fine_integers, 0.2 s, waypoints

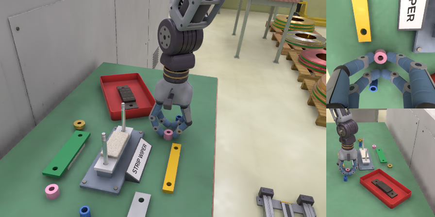R 638 -363 18, 1 0 -100, 100 -1 1, 19, tips 19 -18 146, 18 18 146, -18 7 143, -18 -7 143. Base. Camera 578 185 433, 12 -83 -54, -98 -19 6
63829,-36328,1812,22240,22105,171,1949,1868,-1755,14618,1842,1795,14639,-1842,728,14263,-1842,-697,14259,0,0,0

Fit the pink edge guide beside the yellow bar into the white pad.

63830,-36329,2012,22294,22066,154,432,1867,-1146,14398,1842,946,14304,-1842,1032,14381,-1842,-992,14376,3,62,0
